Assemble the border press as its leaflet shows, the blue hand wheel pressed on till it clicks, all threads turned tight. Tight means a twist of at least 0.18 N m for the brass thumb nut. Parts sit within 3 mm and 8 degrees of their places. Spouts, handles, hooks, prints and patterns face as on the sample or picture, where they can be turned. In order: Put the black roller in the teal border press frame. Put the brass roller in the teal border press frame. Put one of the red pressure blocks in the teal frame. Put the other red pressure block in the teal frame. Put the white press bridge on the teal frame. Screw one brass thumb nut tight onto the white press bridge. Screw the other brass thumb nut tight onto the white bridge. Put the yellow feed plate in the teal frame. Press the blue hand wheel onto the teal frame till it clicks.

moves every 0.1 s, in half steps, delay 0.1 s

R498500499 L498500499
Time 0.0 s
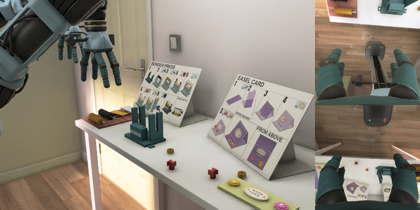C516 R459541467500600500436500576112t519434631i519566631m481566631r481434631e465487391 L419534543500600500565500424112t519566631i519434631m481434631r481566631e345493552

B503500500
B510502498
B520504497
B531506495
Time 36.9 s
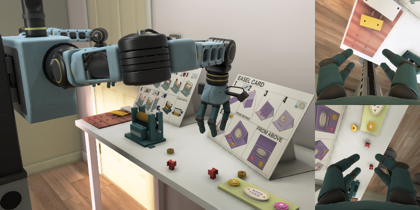C516 R539578459494599511438505422033t519475631i519525631m481525631r481475631e494519393 L435573604500600500590500457064t519540631i519460631m481460631r481540631e359517603

R493540504510526516500e503544495
R493538512510522516500e509540502
R492532518510518514500e512536505
R493528520507514513500e510532508
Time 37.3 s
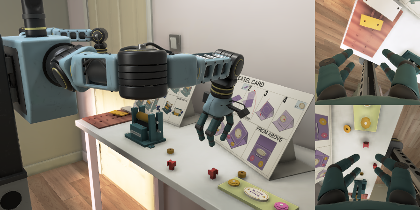C516 R538585459486597520424503435033t519475631i519525631m481525631r481475631e494527392 L435573604500600500590500457064t519540631i519460631m481460631r481540631e359517603

R493522522504510509500e510528508
R493516520504508507500e510522508
R496512516e510516508
R496506509501504504500e507512504
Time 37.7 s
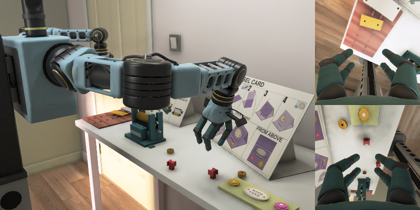C516 R537589463482595524420501440033t519475631i519525631m481525631r481475631e495531394 L436573604500600500590500457064t519540631i519460631m481460631r481540631e359517603

Re505506503
hold
hold
hold
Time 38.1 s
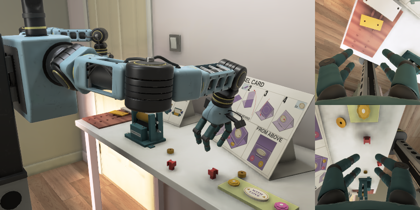C516 R537590464481595525420500441033t519475631i519525631m481525631r481475631e496531394 L435573604500600500590500457064t519540631i519460631m481460631r481540631e359517603

R498500499
hold
R498506499
R498518499
R498528500
R498534500501498498500
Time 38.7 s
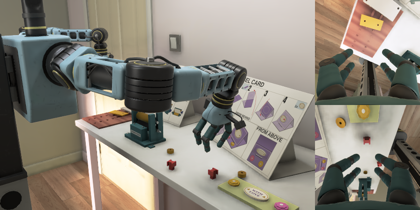C516 R537591464481595525420500441033t519475631i519525631m481525631r481475631e496531394 L435573604500600500590500457064t519540631i519460631m481460631r481540631e359517603

R498530500
hold
hold
hold
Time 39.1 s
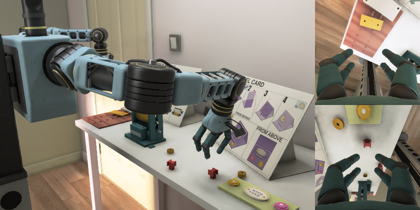C516 R537596464482595525420500440033t519475631i519525631m481525631r481475631e496532394 L435573604500600500590500457064t519540631i519460631m481460631r481540631e359517603

hold
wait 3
R498514500500502500500
R498530500
R498546500
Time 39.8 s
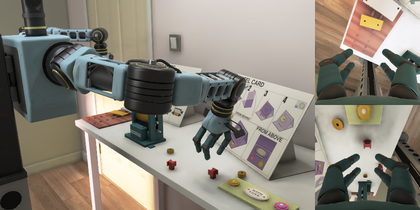C516 R537597464482595525420501440033t519475631i519525631m481525631r481475631e496532394 L435573604500600500590500457064t519540631i519460631m481460631r481540631e359517603

R498552500
R498550499
R498542499
R498532499
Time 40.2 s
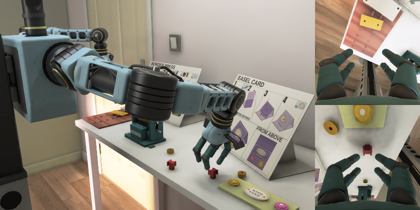C516 R537607464482595525420500440033t519475631i519525631m481525631r481475631e497536395 L436573604500600500590500457064t519540631i519460631m481460631r481540631e359517603

R498524500
R498516500
hold
hold
